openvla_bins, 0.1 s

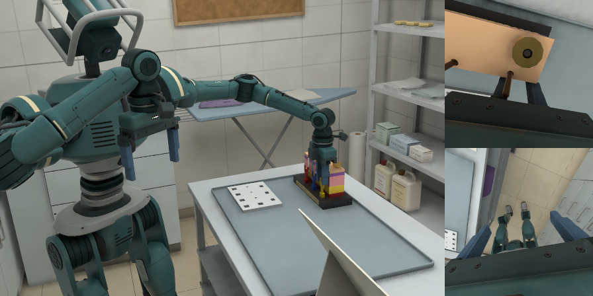R -145 35 964, 6 94 33, -65 29 -70, 110. L 332 103 1535, 6 94 33, 24 31 -92, 28. Base. Camera 1573, -6 -94 -33

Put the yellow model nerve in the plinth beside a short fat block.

128 128 128 128 128 128 255 128 128 128 128 128 128 99 128 128 128
